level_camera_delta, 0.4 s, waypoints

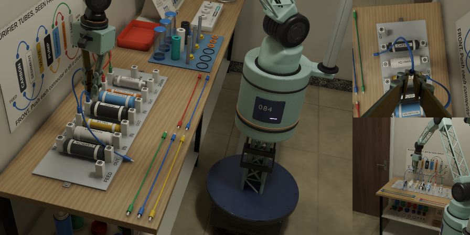R -256 862 1324, -9 99 -6, -87 -4 49, 13. Base. Camera 1075, 3 59 81, 100 -5 0

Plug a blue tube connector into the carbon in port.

R415571430459507520494
